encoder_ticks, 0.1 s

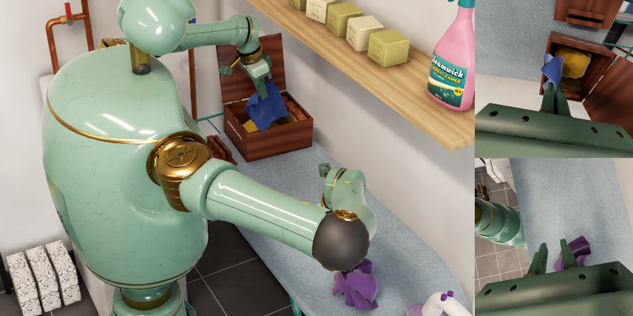R joints 107 67 -123 127 -103 53 -53, 368 -208 1009, 9 43 -90, 99 4 12, 26. L joints 61 58 -50 119 108 -121 -89, 456 289 1079, 28 0 -96, 3 100 1, 3. Torso joints 402. Base. Camera -268 -1173 2016, 33 75 -58, 91 -41 -1
3269,2807,644,3498,880,2652,1448,26,2742,2706,1481,3407,3281,668,1034,3,402,0,0,2048

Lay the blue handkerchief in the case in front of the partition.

3270,2807,644,3499,880,2652,1449,26,2718,2738,1504,3388,3269,692,971,5,402,0,0,2048
